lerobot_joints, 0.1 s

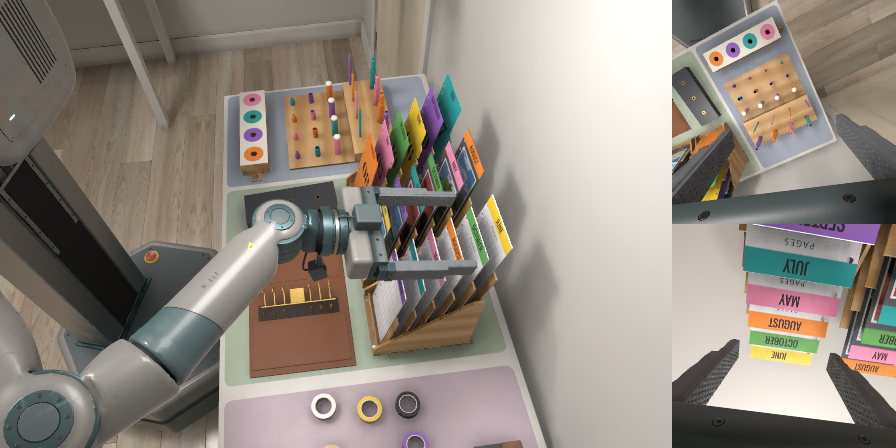R joints 68 37 -86 104 -8 -50 86, 811 -101 283, 94 29 -21, -29 96 0, 110. L joints 115 68 -94 111 -74 104 -135, 503 420 420, 0 0 -100, 0 100 0, 128. Torso joints 778. Camera 745 -536 909, -14 55 -82, 98 18 -5
{"right_j1.pos": 67.9, "right_j2.pos": 37.0, "right_j3.pos": -86.1, "right_j4.pos": 103.7, "right_j5.pos": -8.3, "right_j6.pos": -49.8, "right_j7.pos": 86.4, "right_grip.pos": 86, "left_j1.pos": 114.9, "left_j2.pos": 67.9, "left_j3.pos": -94.5, "left_j4.pos": 110.9, "left_j5.pos": -74.5, "left_j6.pos": 103.9, "left_j7.pos": -135.5, "left_grip.pos": 100, "t1.pos": 777.9}

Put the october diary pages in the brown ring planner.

{"right_j1.pos": 67.5, "right_j2.pos": 34.3, "right_j3.pos": -85.9, "right_j4.pos": 97.7, "right_j5.pos": -9.3, "right_j6.pos": -46.4, "right_j7.pos": 87.4, "right_grip.pos": 86, "left_j1.pos": 115.0, "left_j2.pos": 67.9, "left_j3.pos": -94.4, "left_j4.pos": 110.9, "left_j5.pos": -74.4, "left_j6.pos": 104.0, "left_j7.pos": -135.4, "left_grip.pos": 100, "t1.pos": 776.9}
